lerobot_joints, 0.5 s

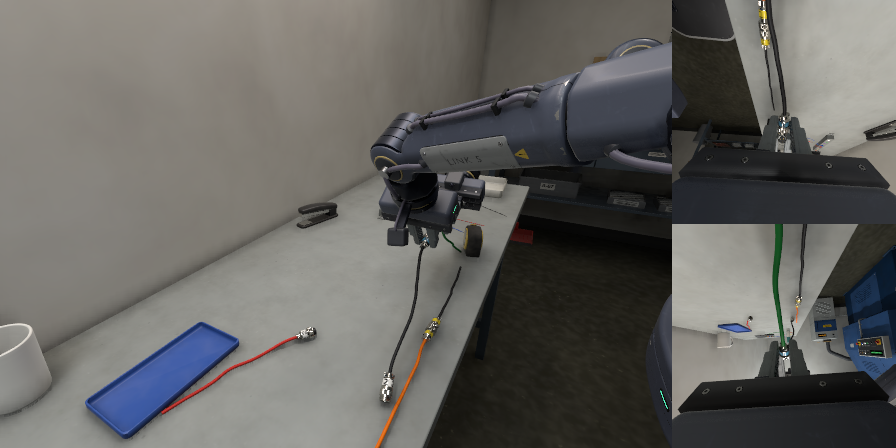R joints 1 43 1 82 46 64 66, 551 -32 989, 0 87 -49, -100 0 0, 14. L joints 10 40 28 77 -3 63 -78, 549 64 1001, 0 -58 -81, 100 0 0, 17. Torso joints 485. Camera 380 627 1275, 49 -78 -40, -85 -53 -2
{"right_j1.pos": 0.7, "right_j2.pos": 43.1, "right_j3.pos": 0.9, "right_j4.pos": 81.6, "right_j5.pos": 45.6, "right_j6.pos": 64.0, "right_j7.pos": 65.9, "right_grip.pos": 13, "left_j1.pos": 9.8, "left_j2.pos": 40.2, "left_j3.pos": 27.5, "left_j4.pos": 77.2, "left_j5.pos": -2.5, "left_j6.pos": 62.8, "left_j7.pos": -77.6, "left_grip.pos": 15, "t1.pos": 484.5}

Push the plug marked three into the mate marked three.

{"right_j1.pos": -6.1, "right_j2.pos": 37.2, "right_j3.pos": -2.0, "right_j4.pos": 85.6, "right_j5.pos": 37.7, "right_j6.pos": 53.4, "right_j7.pos": 62.7, "right_grip.pos": 0, "left_j1.pos": 5.6, "left_j2.pos": 37.3, "left_j3.pos": 24.1, "left_j4.pos": 80.0, "left_j5.pos": -5.0, "left_j6.pos": 59.5, "left_j7.pos": -68.8, "left_grip.pos": 0, "t1.pos": 484.6}
